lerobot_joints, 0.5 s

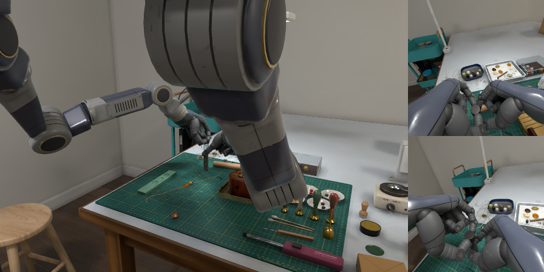R joints -1 45 -34 48 60 -40 17, 641 96 73, -11 74 -67, 99 14 -1, 2, tips 15 35 124, 15 61 126, 7 45 63, -10 44 56, -22 42 51. L joints 30 48 -59 74 38 -55 45, 644 97 97, 7 -46 -88, -99 -14 0, 8, tips 19 -31 107, 18 -61 108, 7 -45 63, -10 -43 56, -22 -41 51. Torso joints 536. Camera -166 -333 401, 84 46 -29, 48 -88 0
{"right_j1.pos": -0.7, "right_j2.pos": 45.2, "right_j3.pos": -34.0, "right_j4.pos": 48.4, "right_j5.pos": 60.3, "right_j6.pos": -40.2, "right_j7.pos": 16.8, "right_grip.pos": 3, "right_thumb_x.pos": 14.7, "right_thumb_y.pos": 35.4, "right_thumb_z.pos": 124.1, "right_index_x.pos": 15.4, "right_index_y.pos": 61.0, "right_index_z.pos": 125.6, "right_middle_x.pos": 6.7, "right_middle_y.pos": 44.7, "right_middle_z.pos": 62.8, "right_ring_x.pos": -9.9, "right_ring_y.pos": 43.6, "right_ring_z.pos": 55.8, "right_little_x.pos": -21.9, "right_little_y.pos": 41.7, "right_little_z.pos": 51.3, "left_j1.pos": 30.1, "left_j2.pos": 47.9, "left_j3.pos": -59.4, "left_j4.pos": 73.7, "left_j5.pos": 37.7, "left_j6.pos": -54.9, "left_j7.pos": 45.2, "left_grip.pos": 8, "left_thumb_x.pos": 18.6, "left_thumb_y.pos": -30.7, "left_thumb_z.pos": 106.7, "left_index_x.pos": 18.5, "left_index_y.pos": -61.3, "left_index_z.pos": 107.9, "left_middle_x.pos": 6.6, "left_middle_y.pos": -45.1, "left_middle_z.pos": 63.0, "left_ring_x.pos": -10.2, "left_ring_y.pos": -43.0, "left_ring_z.pos": 56.1, "left_little_x.pos": -21.9, "left_little_y.pos": -41.5, "left_little_z.pos": 51.0, "t1.pos": 535.7}

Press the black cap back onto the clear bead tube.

{"right_j1.pos": -0.7, "right_j2.pos": 45.2, "right_j3.pos": -34.0, "right_j4.pos": 48.4, "right_j5.pos": 60.3, "right_j6.pos": -40.2, "right_j7.pos": 16.8, "right_grip.pos": 0, "right_thumb_x.pos": 15.8, "right_thumb_y.pos": 47.2, "right_thumb_z.pos": 120.2, "right_index_x.pos": 17.7, "right_index_y.pos": 49.9, "right_index_z.pos": 122.3, "right_middle_x.pos": 6.7, "right_middle_y.pos": 44.8, "right_middle_z.pos": 63.2, "right_ring_x.pos": -9.7, "right_ring_y.pos": 43.0, "right_ring_z.pos": 56.0, "right_little_x.pos": -21.2, "right_little_y.pos": 40.9, "right_little_z.pos": 51.1, "left_j1.pos": 30.3, "left_j2.pos": 47.7, "left_j3.pos": -59.4, "left_j4.pos": 73.7, "left_j5.pos": 37.6, "left_j6.pos": -54.7, "left_j7.pos": 45.1, "left_grip.pos": 0, "left_thumb_x.pos": 18.8, "left_thumb_y.pos": -33.0, "left_thumb_z.pos": 105.2, "left_index_x.pos": 19.4, "left_index_y.pos": -55.5, "left_index_z.pos": 105.0, "left_middle_x.pos": 6.6, "left_middle_y.pos": -45.1, "left_middle_z.pos": 63.5, "left_ring_x.pos": -10.3, "left_ring_y.pos": -42.7, "left_ring_z.pos": 56.8, "left_little_x.pos": -21.1, "left_little_y.pos": -41.5, "left_little_z.pos": 51.5, "t1.pos": 535.7}
